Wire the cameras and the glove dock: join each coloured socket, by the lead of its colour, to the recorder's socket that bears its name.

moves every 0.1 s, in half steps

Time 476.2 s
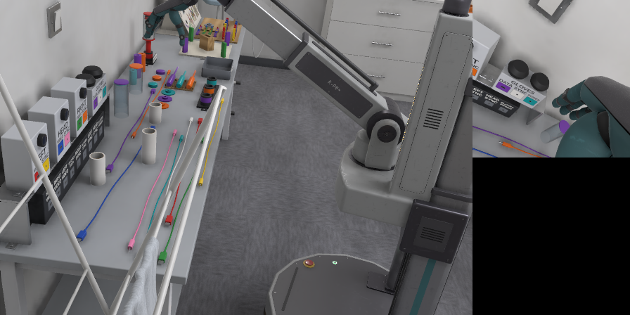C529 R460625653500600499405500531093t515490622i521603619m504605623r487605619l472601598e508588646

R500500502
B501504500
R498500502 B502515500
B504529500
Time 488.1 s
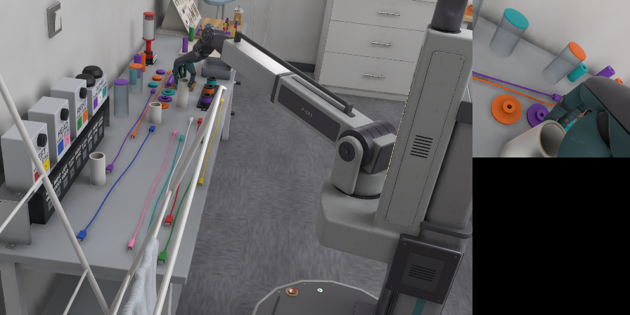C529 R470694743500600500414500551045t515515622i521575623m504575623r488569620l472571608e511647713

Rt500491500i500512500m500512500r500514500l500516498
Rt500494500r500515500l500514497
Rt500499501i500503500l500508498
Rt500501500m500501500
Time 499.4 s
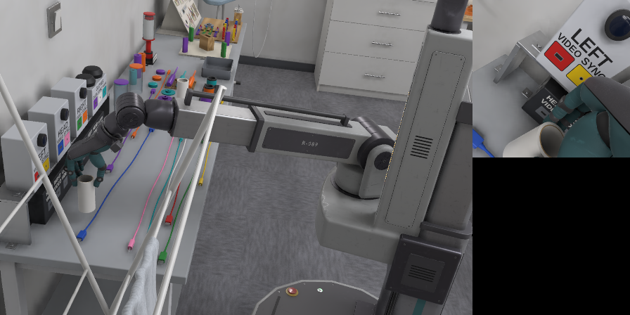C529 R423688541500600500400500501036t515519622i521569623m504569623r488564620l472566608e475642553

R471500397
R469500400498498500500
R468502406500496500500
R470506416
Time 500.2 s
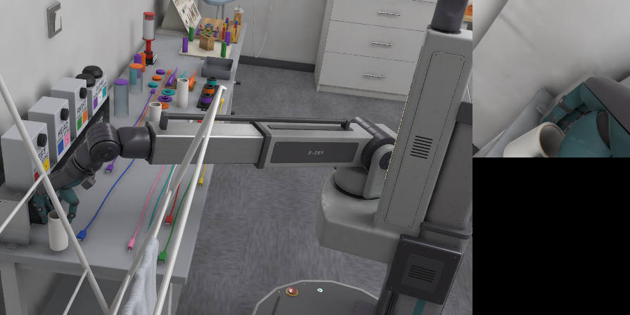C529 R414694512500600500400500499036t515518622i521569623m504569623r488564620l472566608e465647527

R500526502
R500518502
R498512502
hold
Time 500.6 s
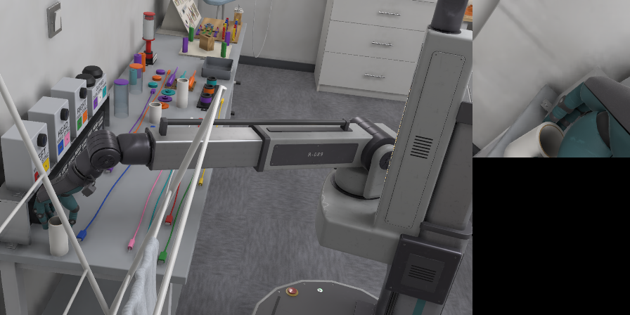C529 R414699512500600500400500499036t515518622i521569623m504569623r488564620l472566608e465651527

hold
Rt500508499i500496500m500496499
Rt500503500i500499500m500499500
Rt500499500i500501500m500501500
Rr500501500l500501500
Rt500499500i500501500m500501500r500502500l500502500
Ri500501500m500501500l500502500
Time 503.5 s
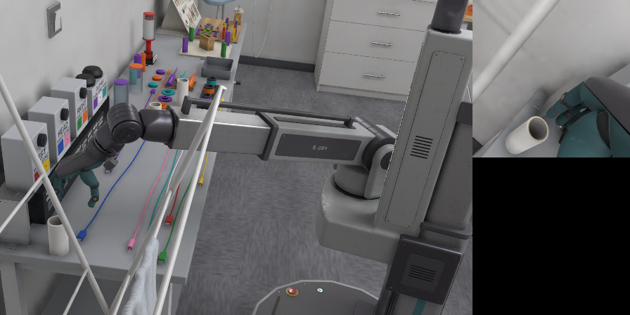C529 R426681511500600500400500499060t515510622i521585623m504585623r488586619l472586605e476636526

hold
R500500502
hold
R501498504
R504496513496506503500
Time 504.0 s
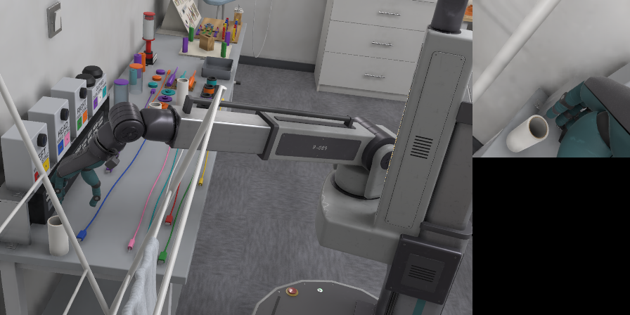C529 R427680512500600500400500499060t515510622i521585623m504585623r488586619l472586605e477635526

R510492523492514503500
R516488536489522506500
R522486545487530508500
R525486551485532509500
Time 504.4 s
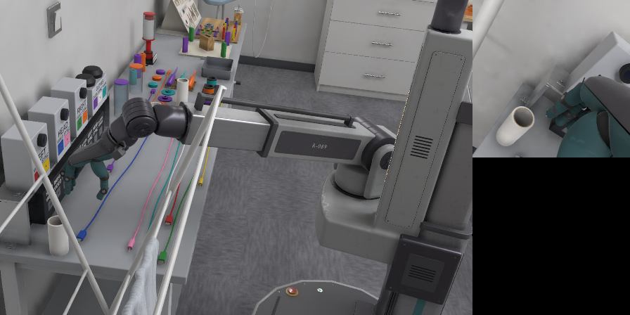C529 R430678519494599492402495518060t515510622i521585623m504585623r488586619l472586605e483635531

R524486549485532507500
R524484549485534507500
R525484551485534509500
R525484551485534509500
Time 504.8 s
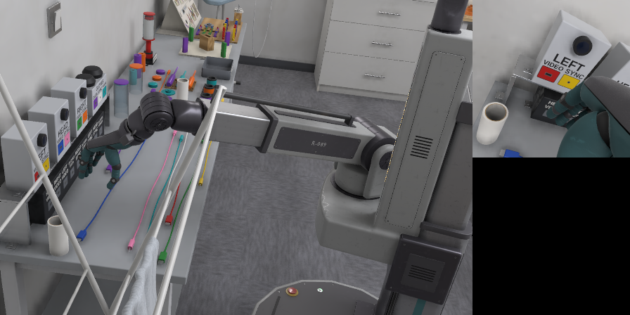C529 R436674529485597483409493542060t515510622i521585623m504585623r488586619l472586605e491634538

R525486551485534509500
R525486551485534507500
R524486549485532507500
R524486549485532509500
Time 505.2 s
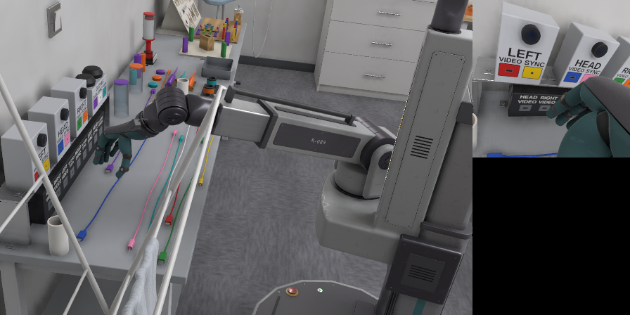C529 R441671539474594477423494563060t515510622i521585623m504585623r488586619l472586605e499634544

R524486549485534509500
R524486549485534507500
R524486547485532507500
R521488539489526506500
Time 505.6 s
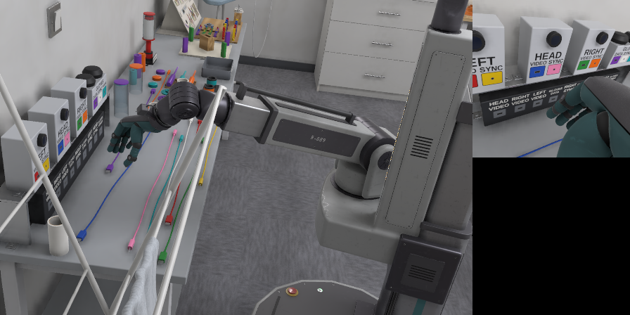C529 R446668549463589474440499580060t515510622i521585623m504585623r488586619l472586605e506633549

R513492528493518505500
R505496515496510503500
R501498506
hold
hold
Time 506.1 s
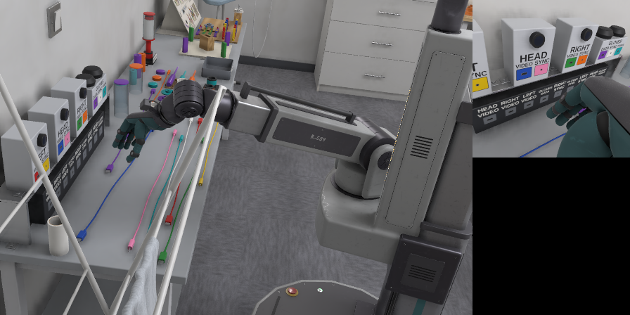C529 R447667551460588474446499584060t515510622i521585623m504585623r488586619l472586605e508633551

hold
Rt499498500i499503499m500496499r500499500
Rt500492501i498509499m500485497r500488499l501495501
Rt500485501i496515497m500467484r501463487l503476500
Rt500483500i495515496m501461473r503453470l507456486
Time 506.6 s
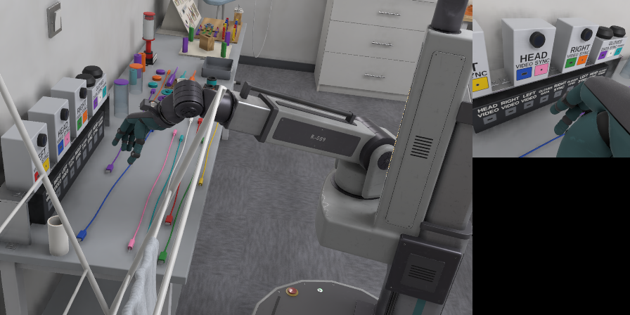C529 R447667551460588474446499584064t515499623i518596621m504561614r488561614l474571607e508633551

Rm502468470r503461463l508456472
Rm502484480r503480471l506473470
Rm501494490l504489481
Rm500498495r500499495l502496489
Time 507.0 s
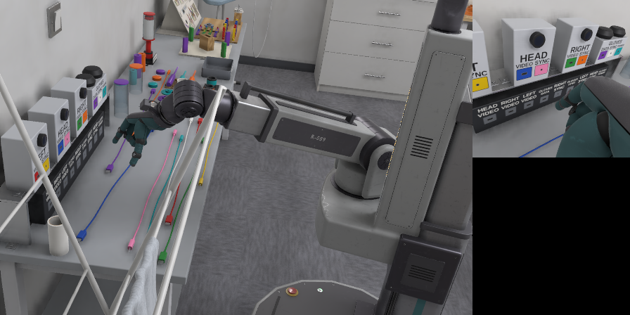C529 R447667551460588474446499584065t515490622i515603619m506538590r491532580l480535578e508633551

R499500506t500501500i500499501m500499497r500499498l502498493
R501502520498508500500t500505500i500495502r500500499
R504502536498518500500t500508499i500492502
R505502556500528500500t500510500i500491503
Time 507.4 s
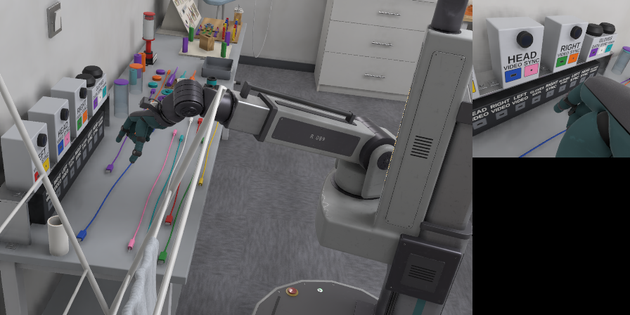C529 R448667555458588476451500587058t515495622i515599620m506537587r491531578l481533571e508633552

R506502572500534500500t500510499i500491500
R507504580500538500500t500510494i500491496
R508504582502538500500t500511488i500491490
R508504582502540500500t500509487i500491486
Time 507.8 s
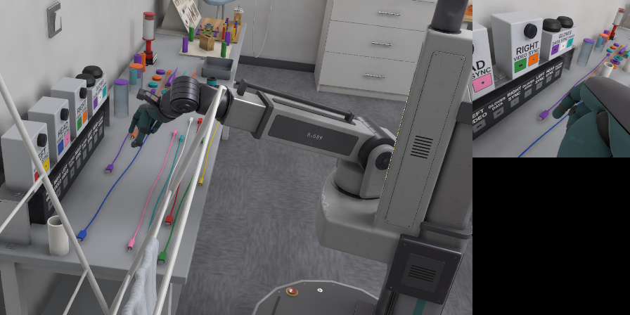C529 R449668573453588490479500598035t515510614i515585615m506537587r491532578l481533571e506633558

R508504582500540500500t501509490i501490488
R508504582500540500500t501509493i501490493
R508504582502538500500t502510495i502489497
R507504580502540500500t501510497i501494499
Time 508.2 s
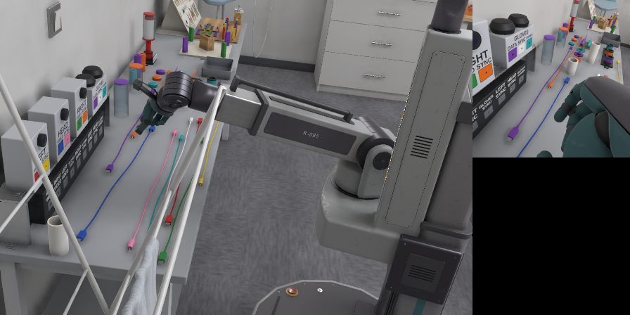C529 R451669591451587504507500600018t517522605i517572606m506536587r491532578l481533571e501634565

R507504580502540500500t501504499i501494500
R507504580500540500500t500504500
R506504582500540500500t500502500i500497500
R506504582500538500500t500501500i500499500
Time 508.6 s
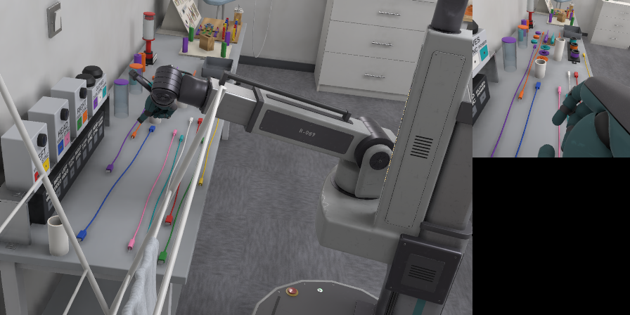C529 R453670608454587518536500593011t517527604i518568606m506536587r491532578l481533571e494634574

R505504580502538500500t500502499i501494498m500499499r500499499l501500499
R507504580502540500500t500499500i500500499m500500501r500499500l501500500
R505504580500540500500t500501500i500501500m500500501r499500500
R506504582500538500500r500500501
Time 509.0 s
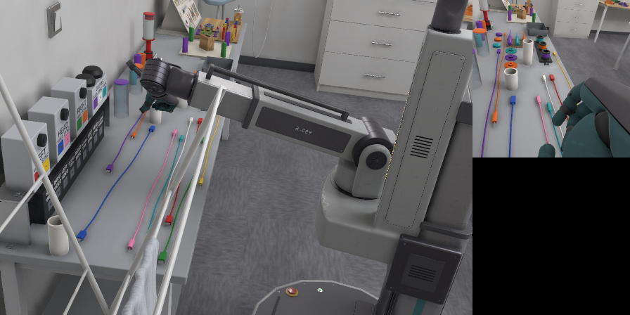C529 R455670623460587529558500581010t517527604i518567605m506536587r491531578l481532571e486635585

R506504582500538500500
R505502580502538500500
R505502580502540500500r500500499
R505504580500540500500
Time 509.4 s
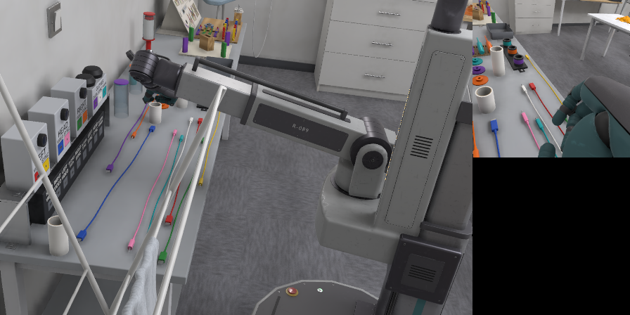C529 R457671643471587540581500559009t517528604i518568605m506536587r492531578l482532571e476635599

R506504582500538500500
R506506584503534504500
R506510582503532508500
R501528579503530506500
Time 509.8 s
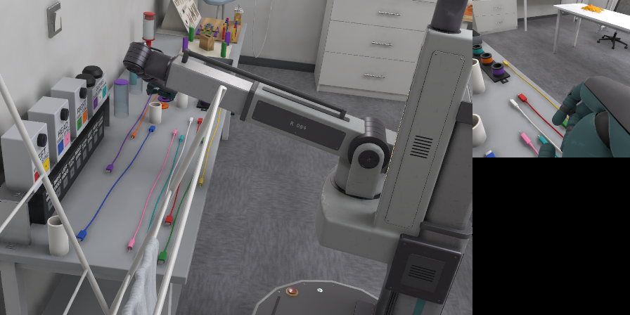C529 R458672658479586547592502539009t517528604i518568605m506536587r492531578l482532571e469636616

R494548572501526504500
R487568557498520500500
R482578539497514496500
R480586528497510494500
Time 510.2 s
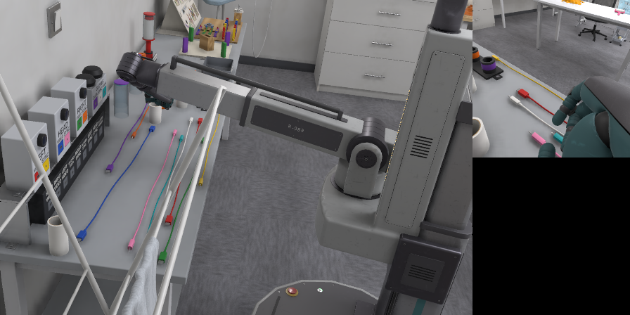C529 R456688671487586549597501523009t517528604i518568605m506536587r492531578l482532571e461647630

R479588522499506494500
R481588519
R481586517
R484574515
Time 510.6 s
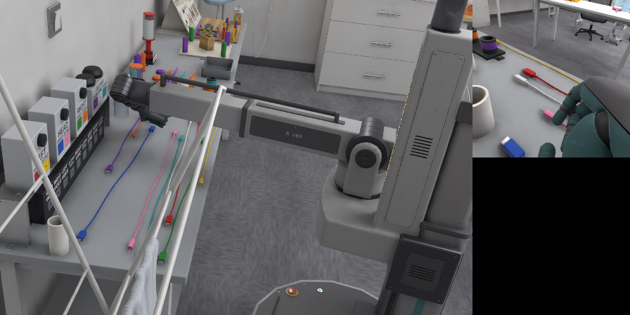C529 R452707675490586550598499521009t517528604i518568605m506536587r492531578l482532571e455664634

R488556512
R493530507498500500500
hold
hold
hold
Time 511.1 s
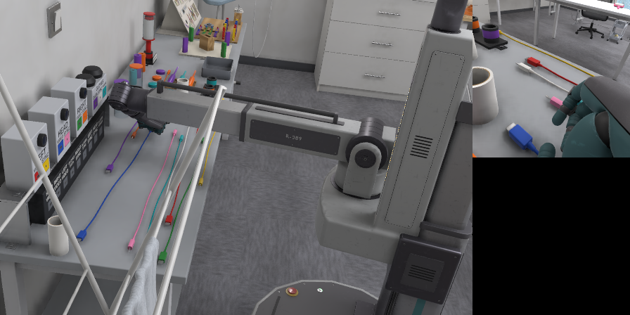C529 R450712676490587549598499521009t517528604i518568605m506536587r492531578l482532571e453670636

hold
R494506515500498502500t500499500
R489512528
R486516535500496500500
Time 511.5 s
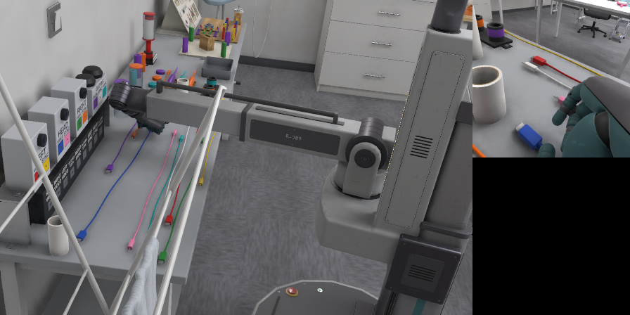C529 R449713679489586549598500522010t517527604i518568605m506536587r492531578l482532571e452671638

R487516531
R491518522
R496518513
R499518508
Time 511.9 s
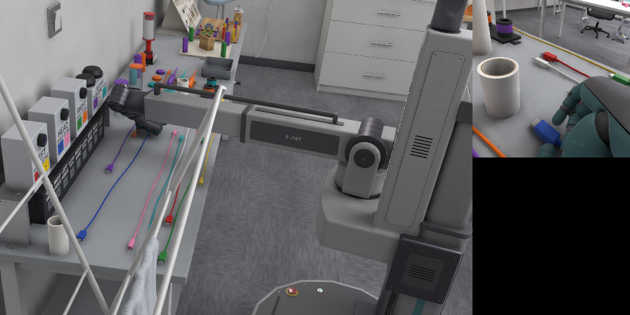C529 R447717684488586549597500523010t517527604i518568605m506536587r492531578l482532571e451675642

R501516506
R501510504
R500504500498498500500
hold
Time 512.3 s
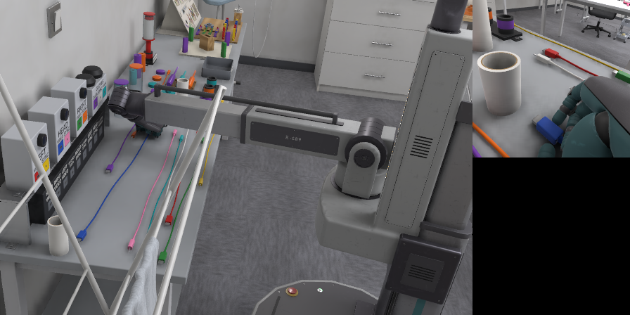C529 R447719685488587548597500524010t517527604i518568605m506536587r492531578l482532571e451677643

R500500500500500500500
R500500502
hold
R500504502
R500506500
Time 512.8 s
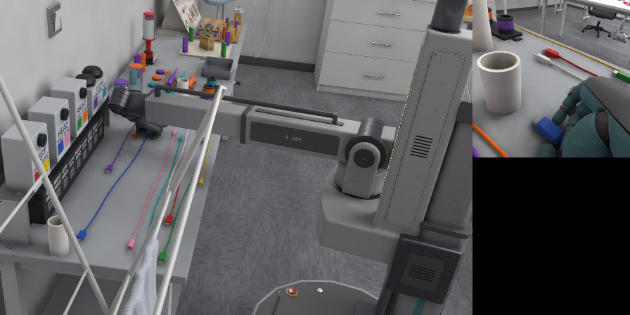C529 R447720685488587549597500524010t517527604i518568605m506536587r492531578l482532571e451677643

hold
hold
hold
Rt500504500i500497500
Rt500505500i500496500
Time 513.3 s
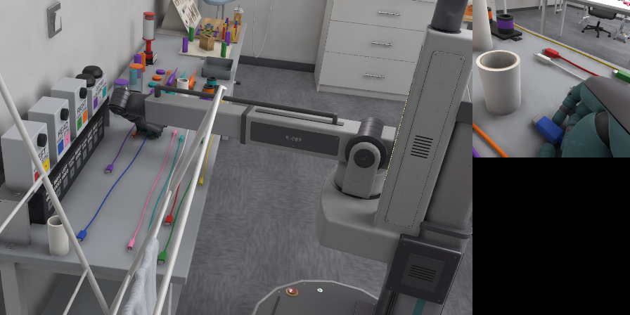C529 R447720685488587549597500524009t517528604i518567605m506536587r492531578l482532571e451677642

Ri500496500
Rt500503500i500496500
Ri501496500
Ri499500500
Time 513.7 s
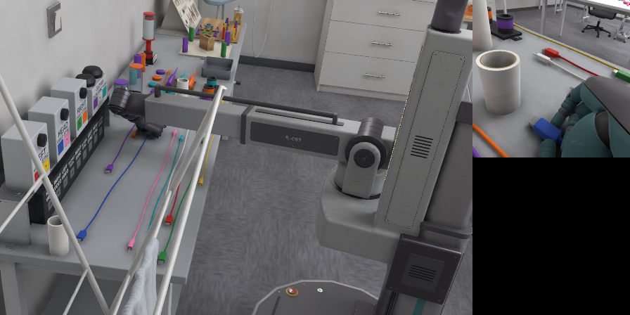C529 R447720684488587549597500524003t518532604i519562605m506536587r492531578l482532571e451677642

Rt500505497i501493496m500499498r500500498l501500499
Rt501512493i503487491m500498496r500499496l501499496
Rt502515492i504484490m500498496l502499496
Rt501510495i501490494m500498496r500499496l502499496
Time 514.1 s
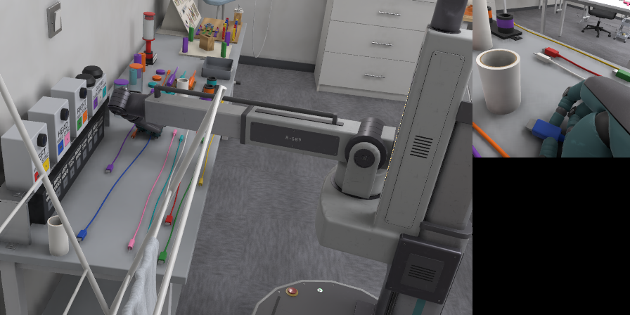C529 R447720685488587549597500524000t517534603i519559602m506534584r492530575l483531567e451677642

Rt501508497i499492497m500498496r500499496l502500496
Ri501493498m500498496r500499496l501499496
Rt501509496i501491496m500499496r500499496l501499496
Rt501511494i502488493m500499496r500499496l501499496
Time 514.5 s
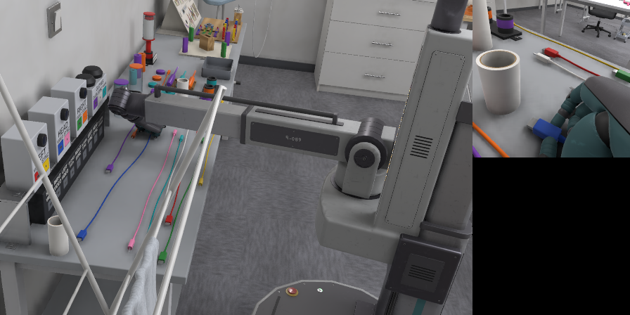C529 R447720684488587549597500524000t518535604i518561604m506532579r492529571l484530562e451677642

Rt502513492i503486491m500499496r500499496
R500498502t502516490i504483489m500499496r500499496l500500498
R500488502t502517489i504482488m500499496r500499496l500500498
R500478502i504483489m500500496r500500496
